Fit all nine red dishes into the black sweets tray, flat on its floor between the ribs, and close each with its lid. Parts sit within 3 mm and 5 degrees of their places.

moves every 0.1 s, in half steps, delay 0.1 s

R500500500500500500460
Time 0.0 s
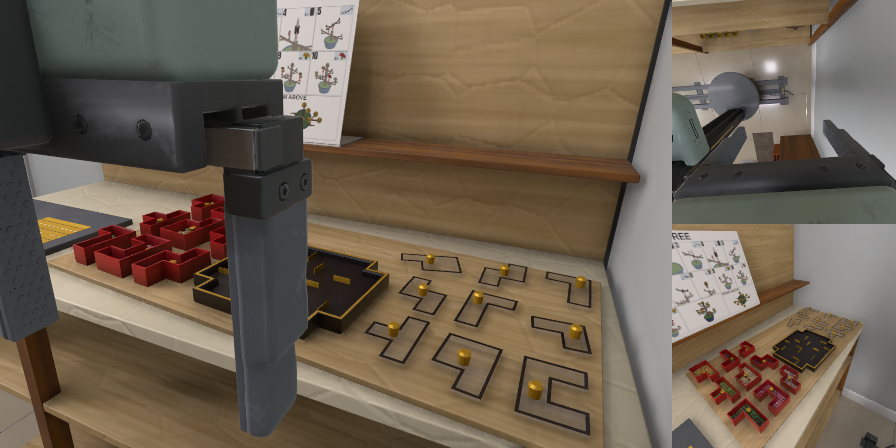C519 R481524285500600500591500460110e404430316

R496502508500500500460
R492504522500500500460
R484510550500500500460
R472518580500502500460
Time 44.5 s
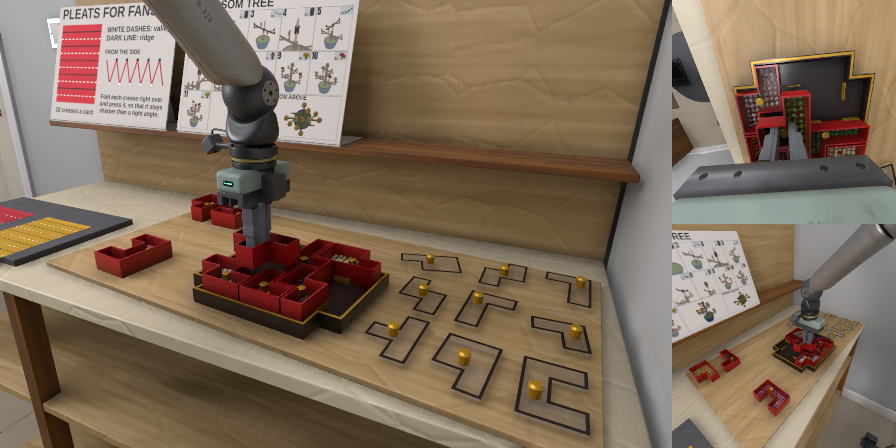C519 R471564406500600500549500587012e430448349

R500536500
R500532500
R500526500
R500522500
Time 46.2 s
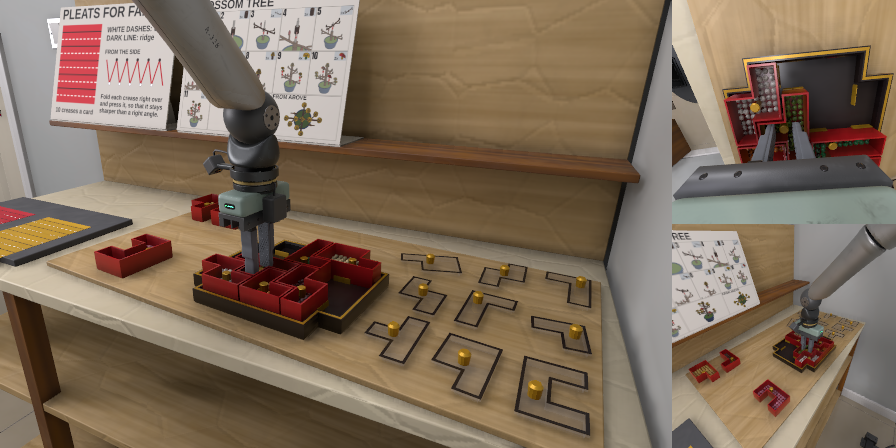C519 R471571406500600500549500587024e433452352

R469470515
R443486529
R415496541
R394500551500502500500
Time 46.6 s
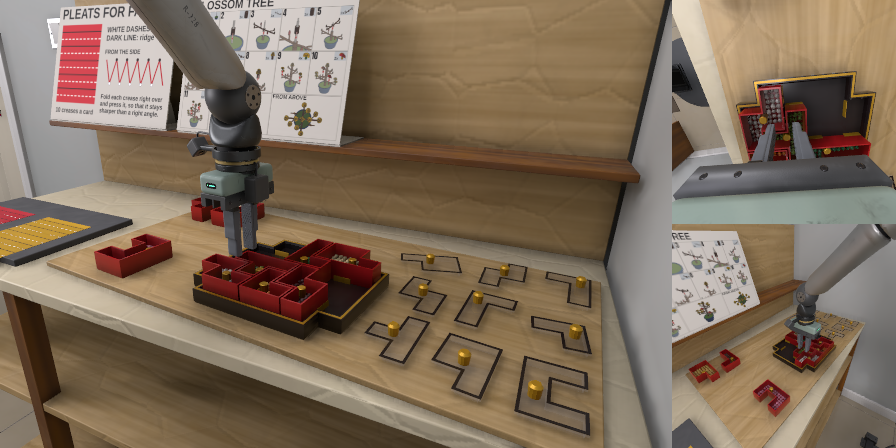C519 R462565411500600500549500587024e428448351

R385502556
R382504558
R384508557
R388510553500502500500
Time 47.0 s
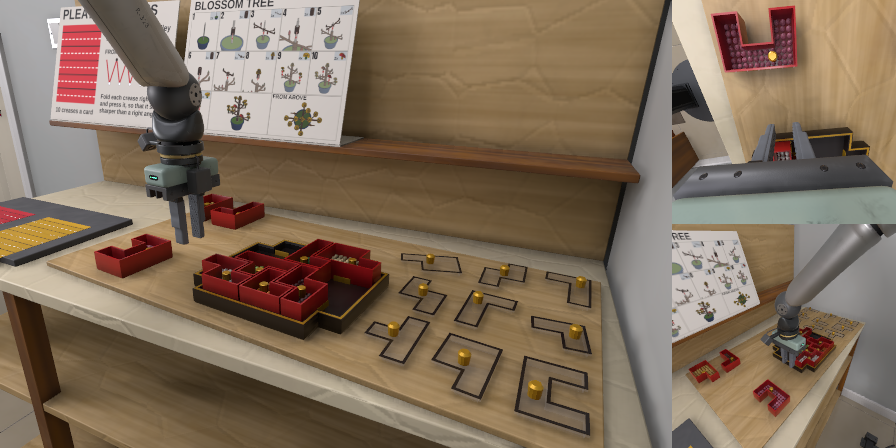C519 R436566423500600500550500587024e418446359

R406512543
R430512534
R462508520
R484504508
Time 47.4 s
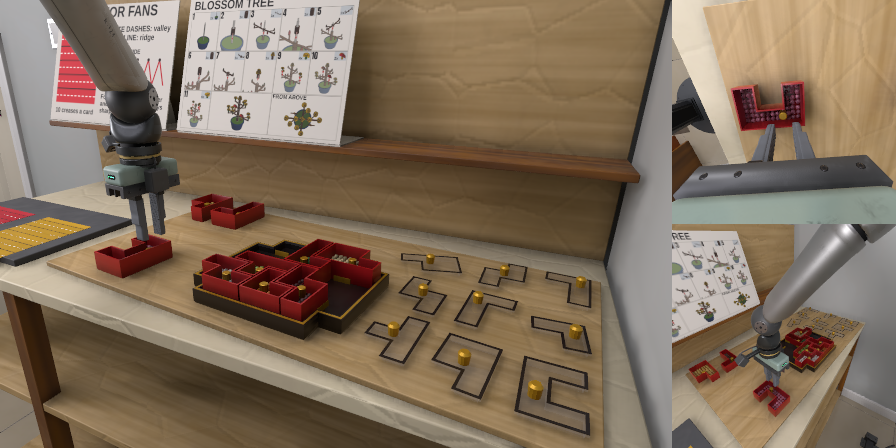C519 R418569432501600500551500586024e410447367

hold
R500502500
hold
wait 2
R500512500
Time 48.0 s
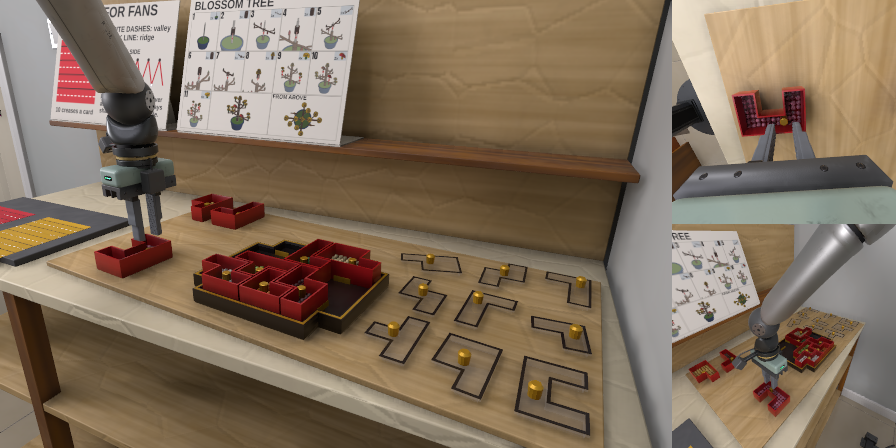C519 R417569432500600500551500586024e409447368

R500526500
R500532500
R500530500
R498524501
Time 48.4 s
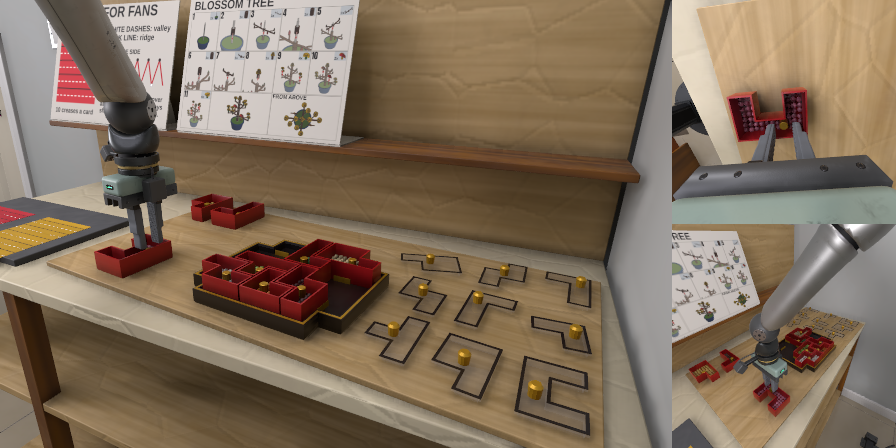C519 R417574432500600500551500586024e410449370

R498516501
R500508500
R502504499500500500476
hold
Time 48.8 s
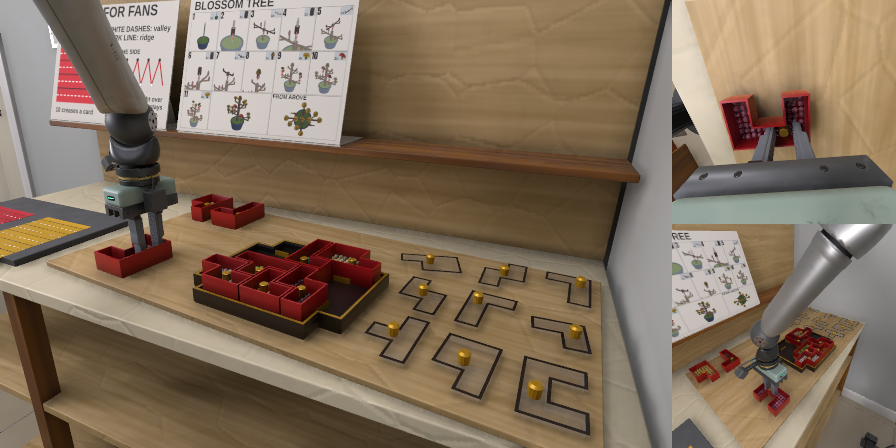C519 R417577432500600500551500586024e411451372

hold
hold
R503498500
R514488499
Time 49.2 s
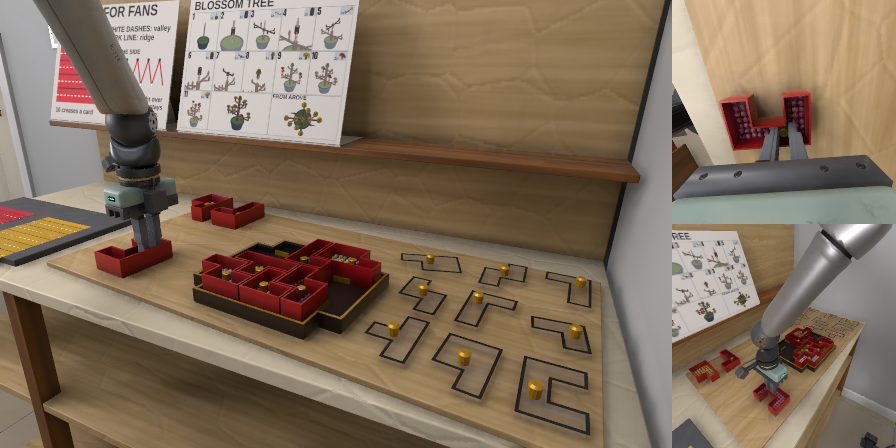C519 R417578432500600500551500586012e411451372

R533474499
R564454499
R593438496
R614438494
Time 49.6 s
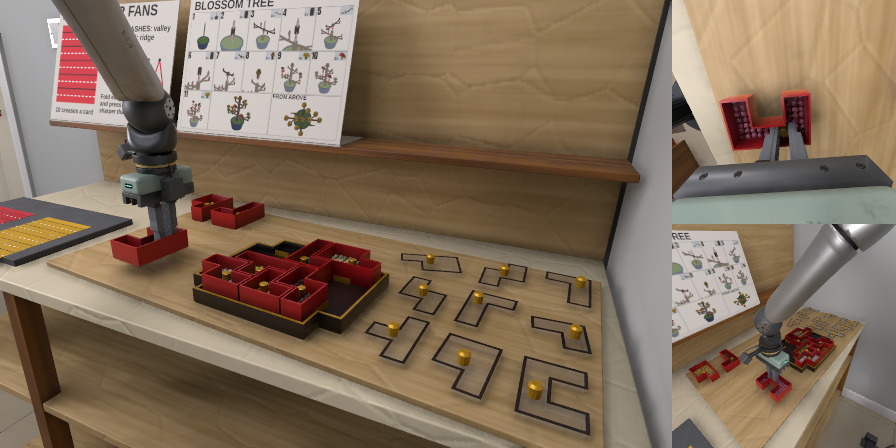C519 R428570432501600500550500586012e414450368

R627448497498498501500
R632468497
R633488495
R630502494502500499500
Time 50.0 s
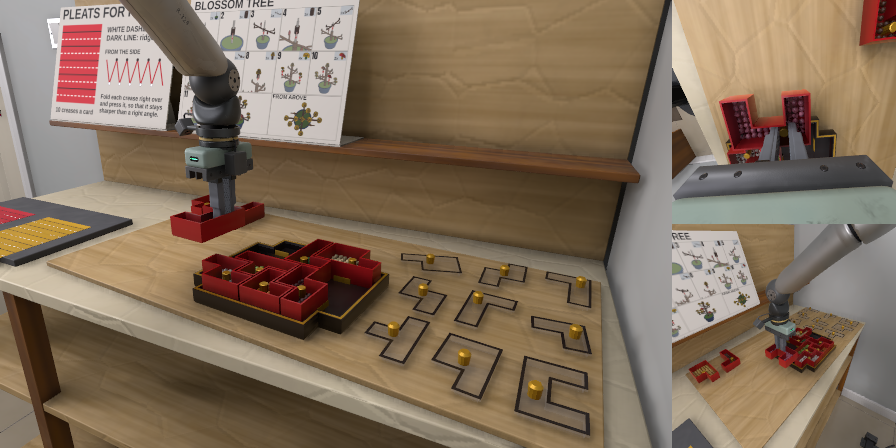C519 R455561431500600499550501587012e424451362

R623510495
R603512496
R577512496500498500500
R544510497
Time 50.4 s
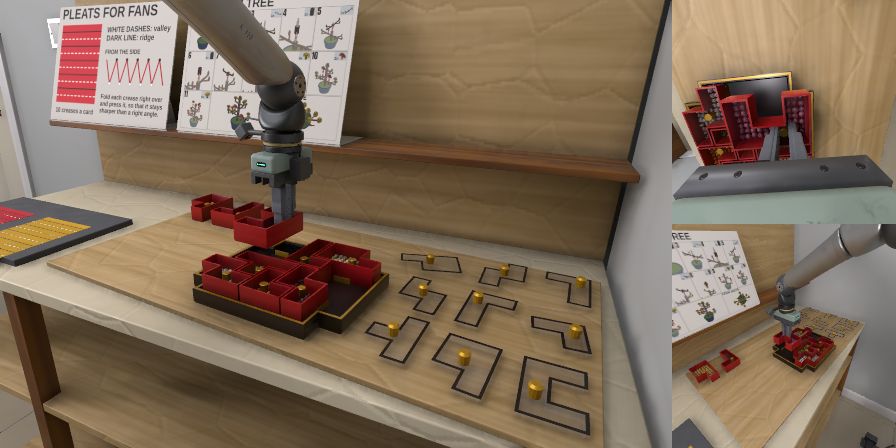C519 R480563430500600500549500587012e436461362

R518508500
R504502502
hold
hold
hold
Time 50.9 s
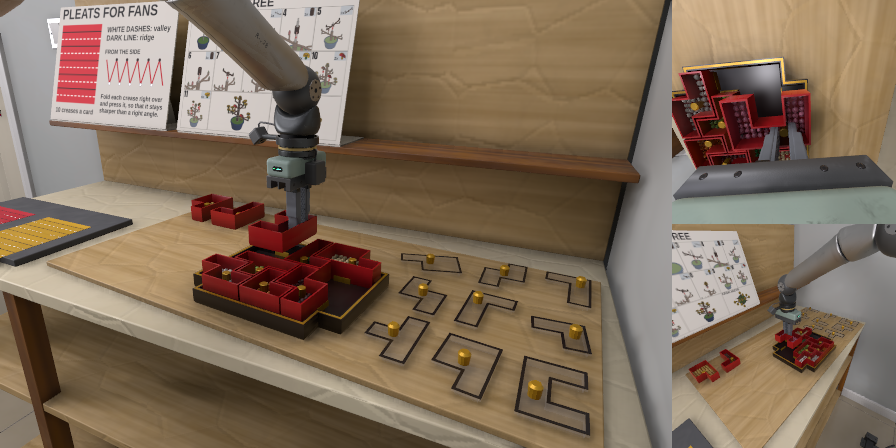C519 R484564430500600500549500587012e439464363

hold
R499514498
R499530498502500499500
R498536501
R498532501
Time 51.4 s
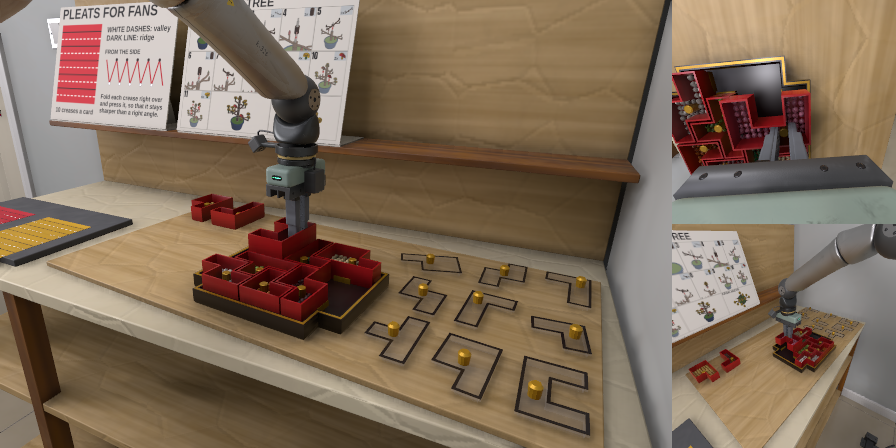C519 R484568430500600500549500587012e440465364

R500526500
R502522499
R500514500
R500510500
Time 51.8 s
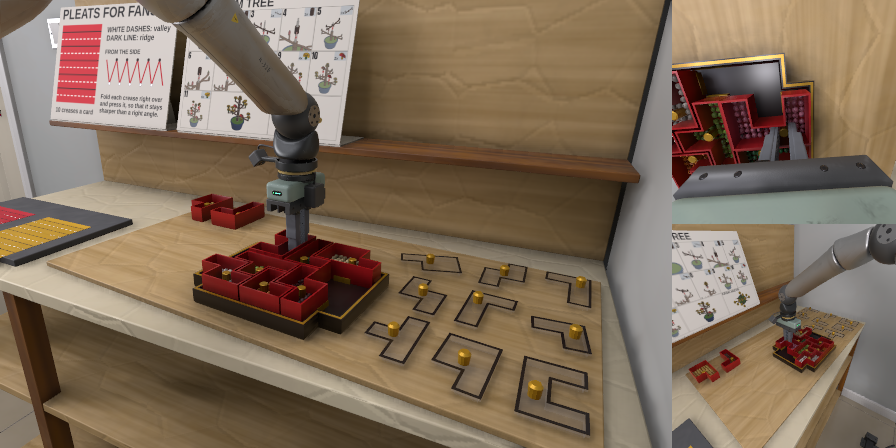C519 R484574430500600500549500587012e441468365

R500504500
hold
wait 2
R500502500500500500515
R500502500500500500512
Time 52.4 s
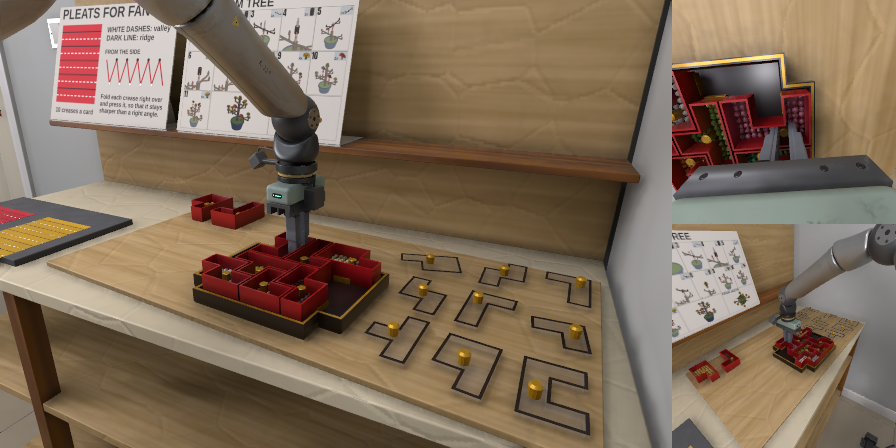C519 R484575430500600500549499587012e441469365

hold
hold
R500498500
R500486500
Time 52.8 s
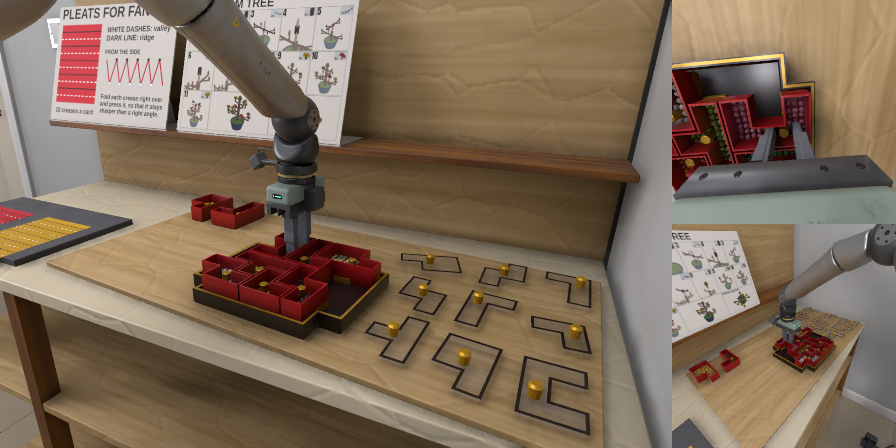C519 R484575430500600500549500587024e441469365

R500472500
R498458501
R494452508
R481464524
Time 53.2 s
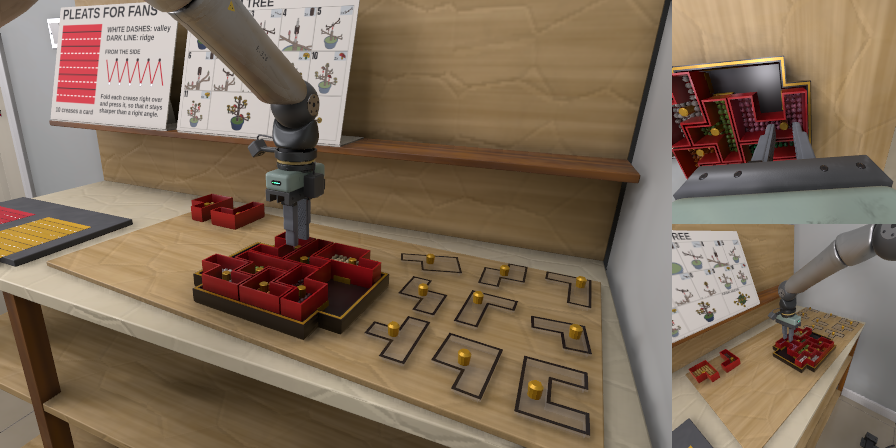C519 R484568430500600500549499587024e440466364

R463484540
R446496560
R434500575
R426500584
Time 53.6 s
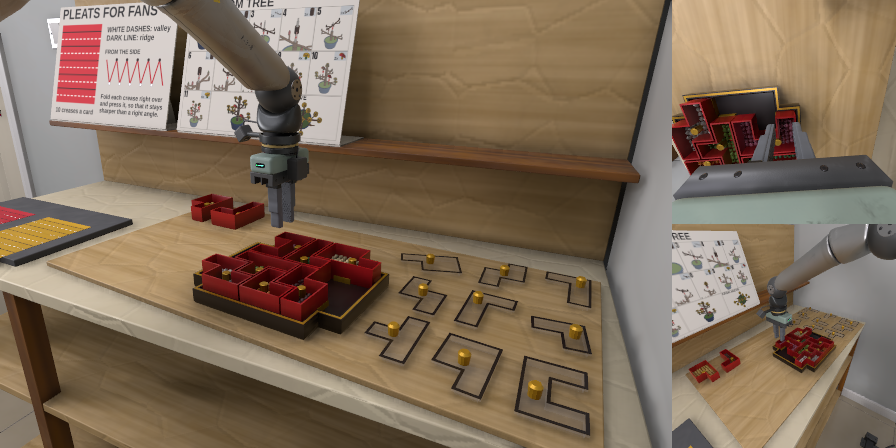C519 R474564441500600500549499587024e436465368

R426502587
R425504585
R426506584
R428508582500498500500
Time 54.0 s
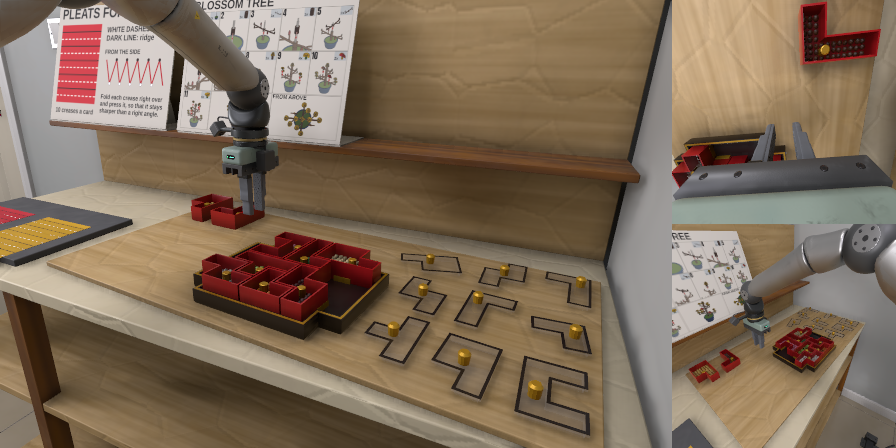C519 R458565459500600500549500587024e429471380

R430512581
R441512567
R455510550
R477506529
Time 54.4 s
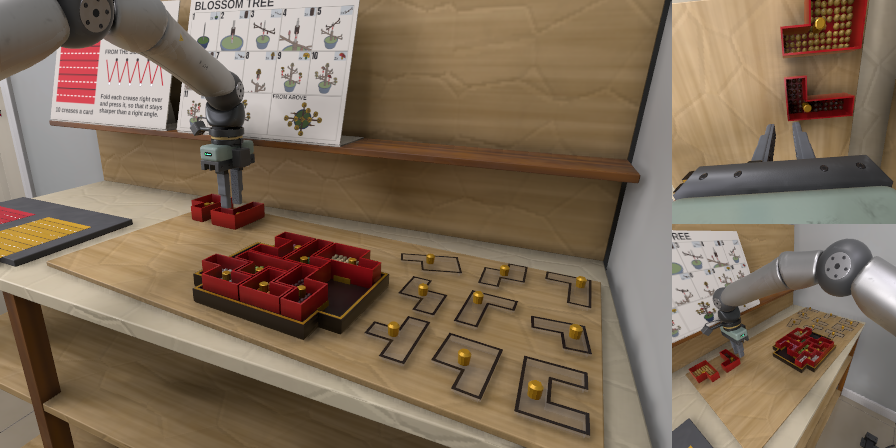C519 R444567475500600500548500588024e421480391

R490504513
hold
hold
hold
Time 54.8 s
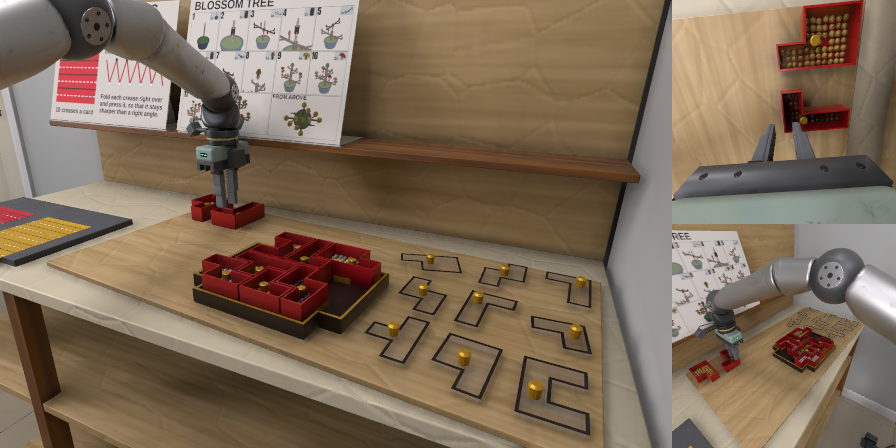C519 R442568478500600500548500588024e419484394

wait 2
R500514500
R501526502
R501532502
R500530500
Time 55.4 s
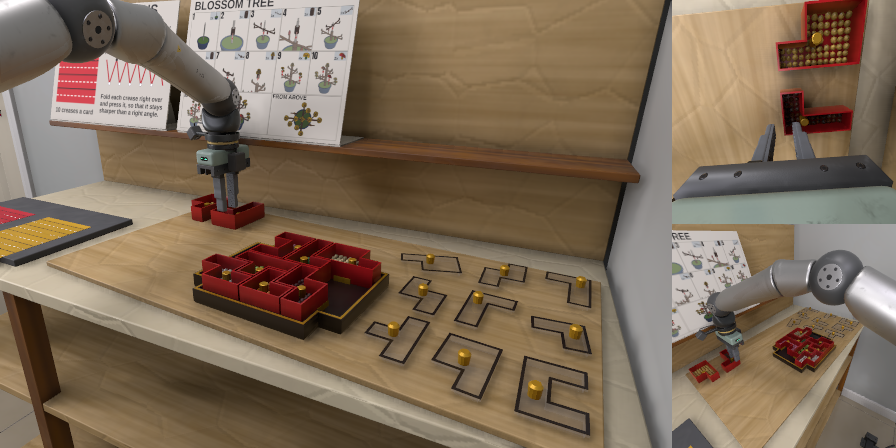C519 R442571478500600500548500588024e419485394

R499524498
R500516500
R500508500
R500504500500500500476
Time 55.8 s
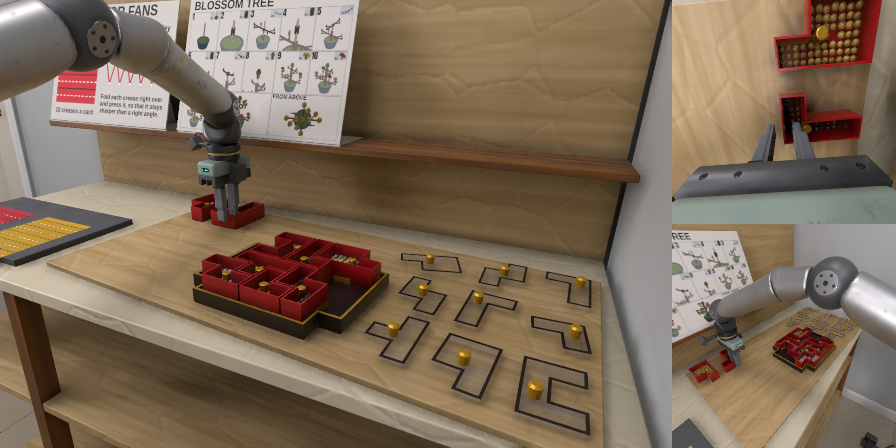C519 R442576478500600500548500588024e420487395

R500502500
hold
hold
R500498500501502502500
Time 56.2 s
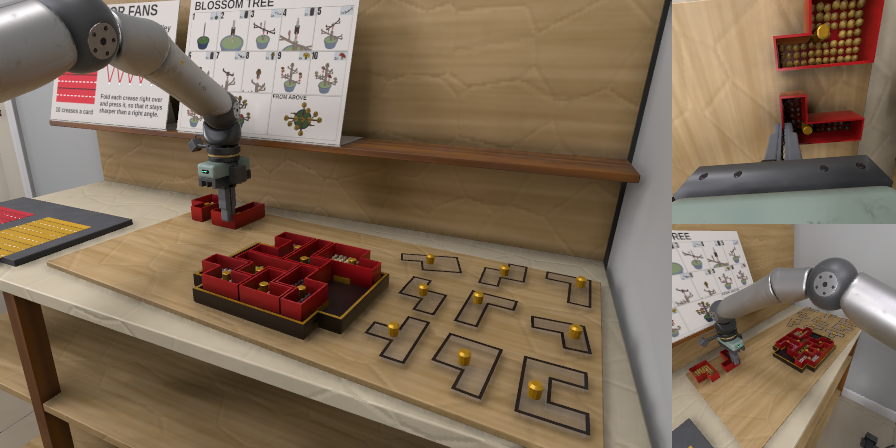C519 R442576478500600500548500588002e420487395

R503488495501514502500
R507472489500530500500
R515446480500554500500
R520428471500576500500
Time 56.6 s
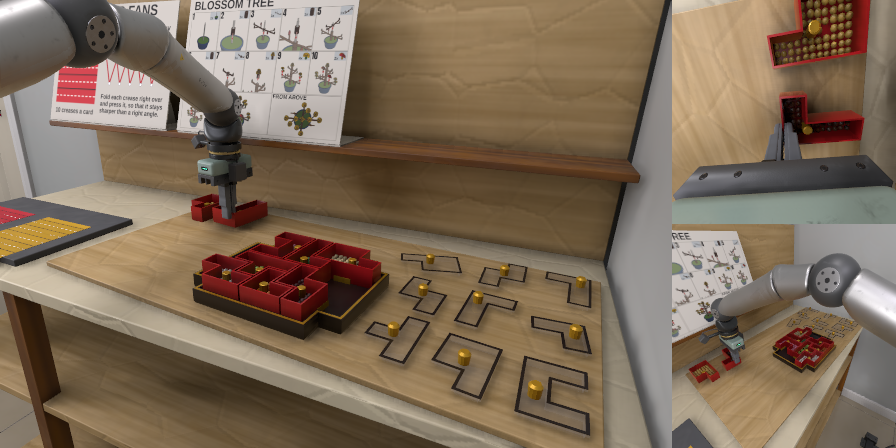C519 R443574477500600500558500582002e420485394

R525428461500586500500
R527444460498588501500
R528468459498590501500
R528486459500590500500
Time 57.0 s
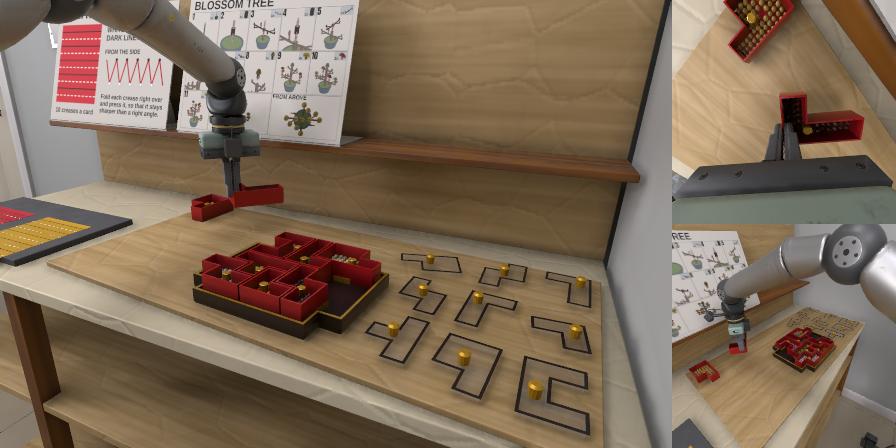C519 R448559469500600500595500532002e418473388

R527496457500590500500
R527498457500590500500
R528500459500590500500
R528500459498590501500
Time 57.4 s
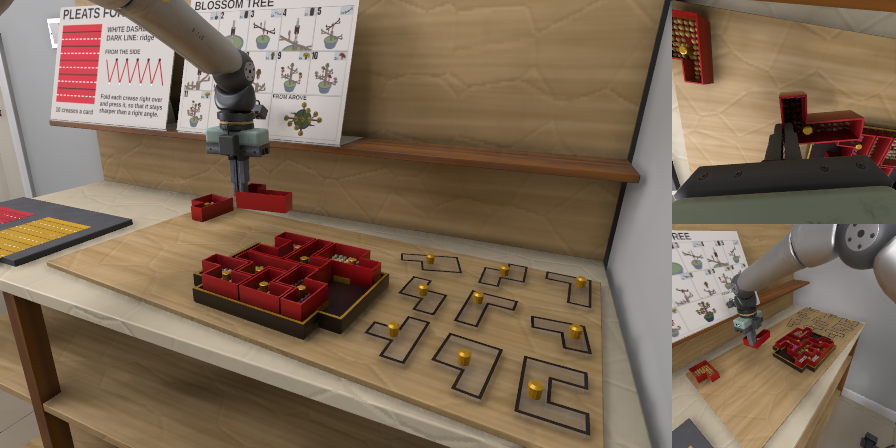C519 R454558460500600501593500464002e416466384

R530504457498588501500
R528506459500588500500
R527508457500590500500
R527512457499590498500
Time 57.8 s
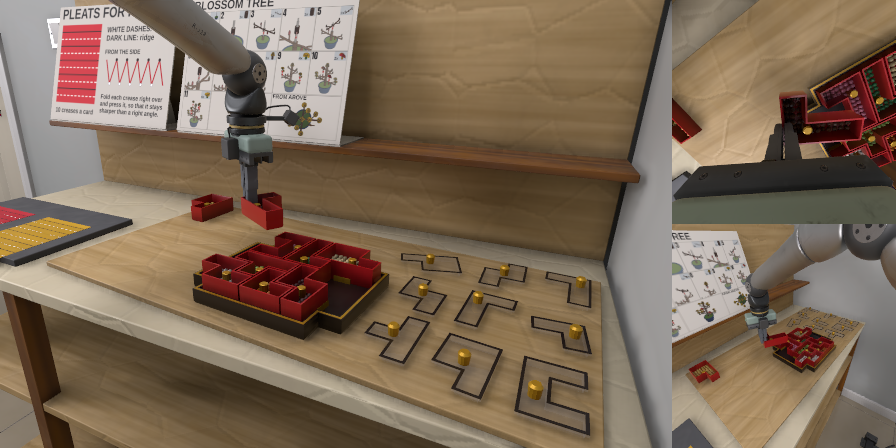C519 R460559451500600500550501413002e414462382

R528514459499590498500
R526512463500588500500
R522510467500580500500
R517510476500566500500
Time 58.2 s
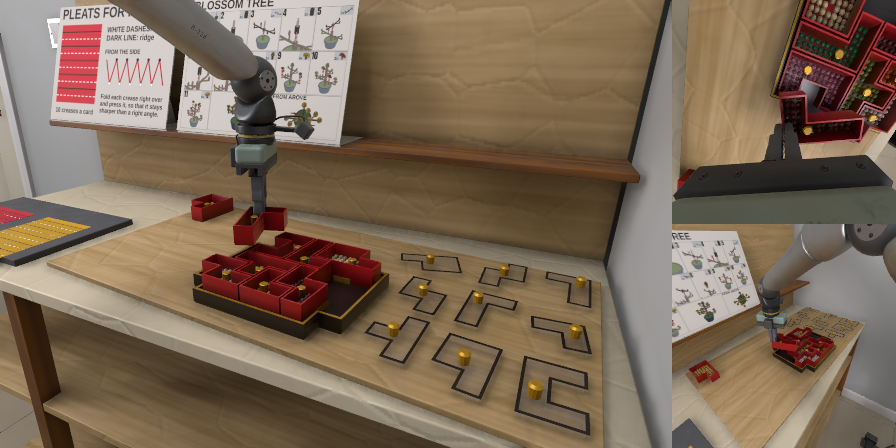C519 R466561442500600500484500401002e413461382

R510506487500540500500
R503504495500518500500
R500502497
hold
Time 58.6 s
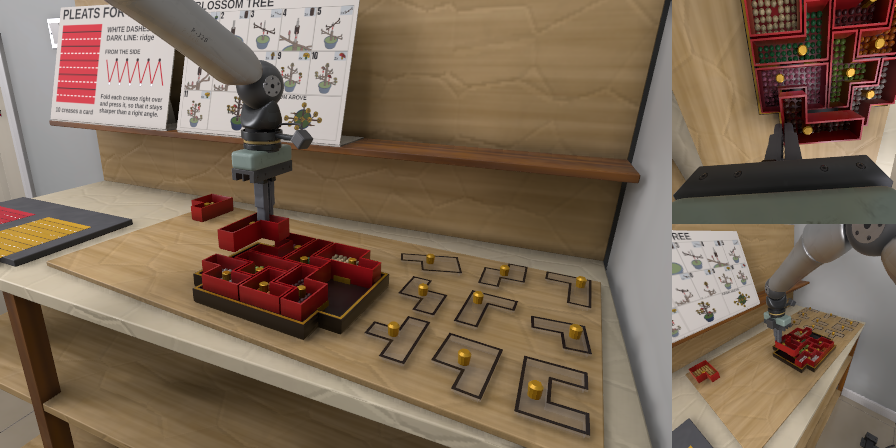C519 R469563438500600501451501413002e412461382

hold
hold
hold
R500512500497500500500
R498526501
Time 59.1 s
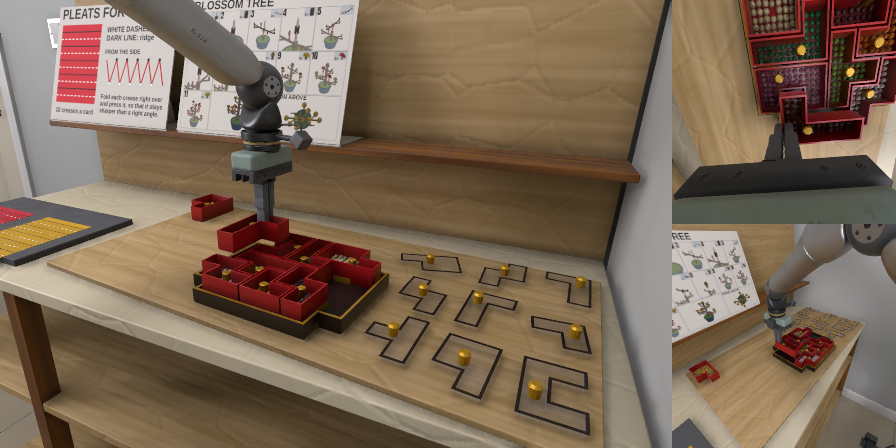C519 R469563438500600501451501413002e412461382

R498532501
R499532498
R502528499
R500522500
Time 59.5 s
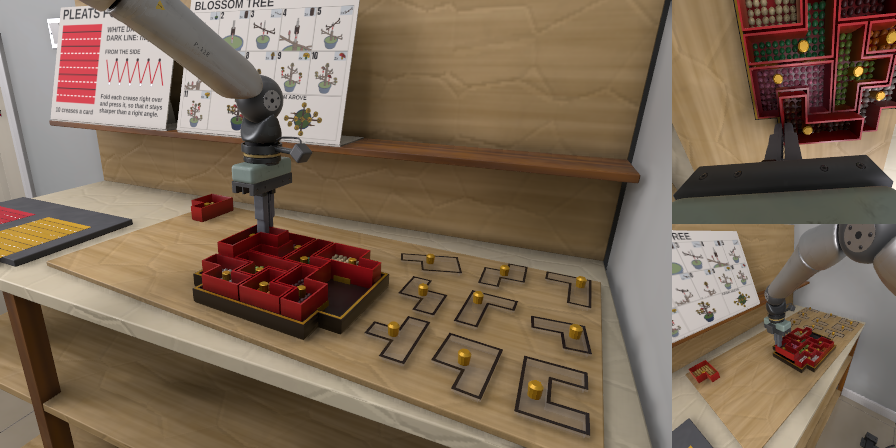C519 R468569438500600499451500413002e412464384

R500516500
R500510500
R500504500
hold
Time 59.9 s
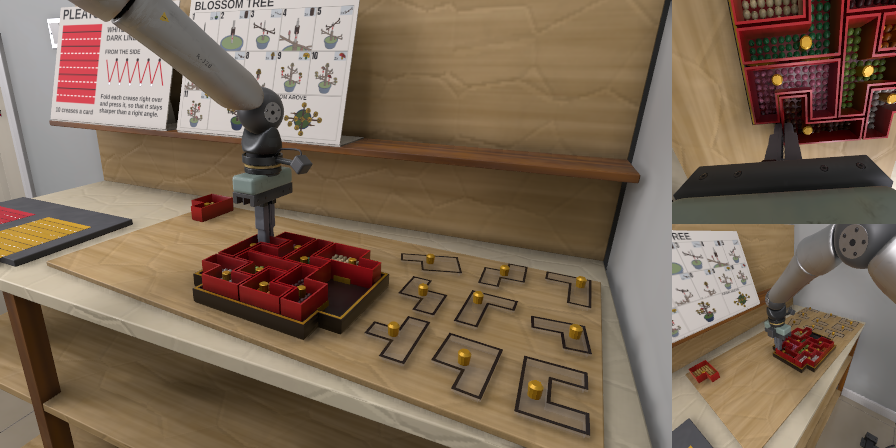C519 R468573438500600499451499413002e413466386

hold
R500500500500500500522
hold
hold
hold
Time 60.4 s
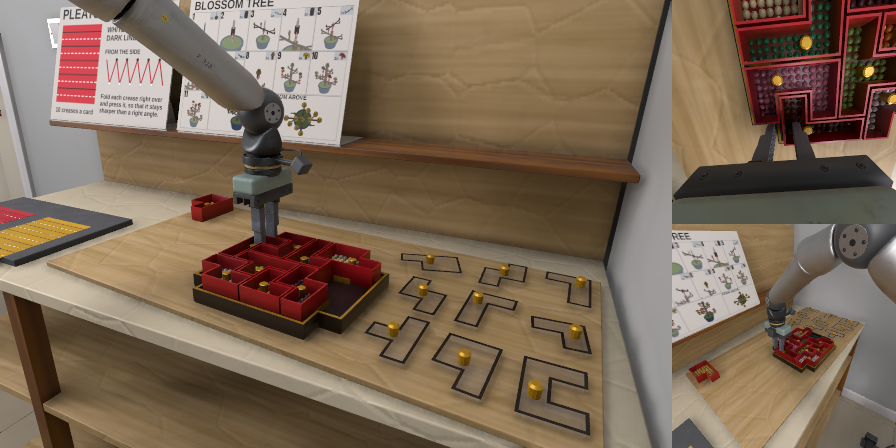C519 R469573438500600500451500413024e413466385

R500494500
R500482500
R494468505
R487458513
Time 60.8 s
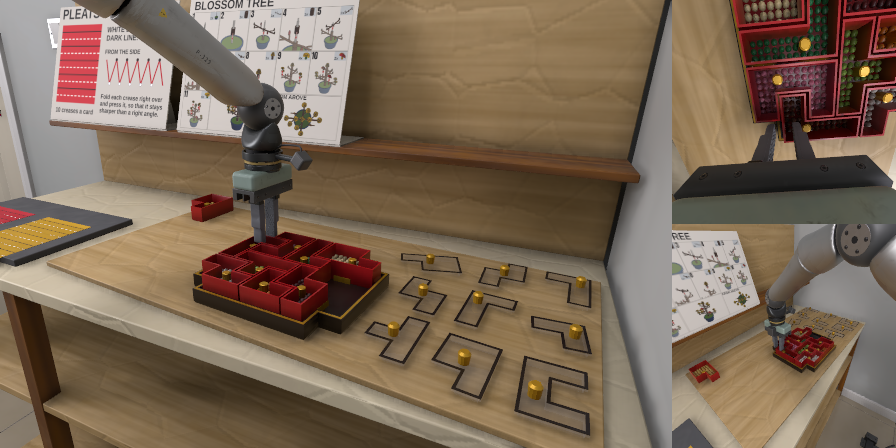C519 R468571438500600499451500413024e413465385

R473464530502500499500
R455480550
R438494566
R429500577502500499500
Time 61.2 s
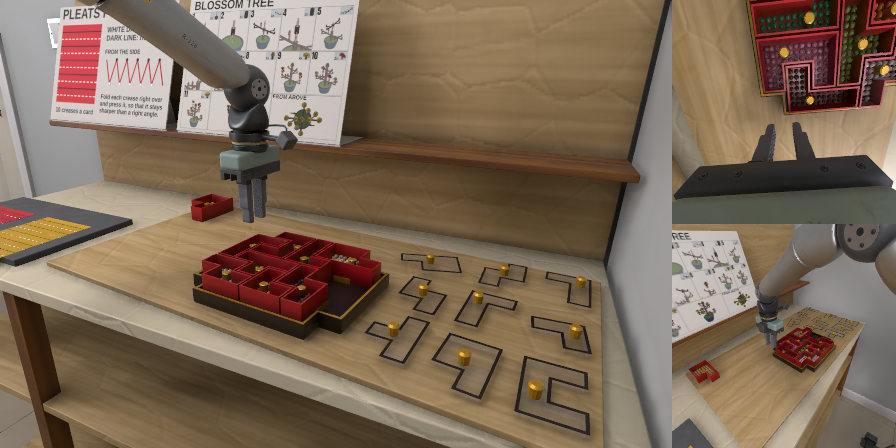C519 R461564446501600500451501413024e408463385

R425500582
R424502583503498500500
R425502585503498500500
R422504585
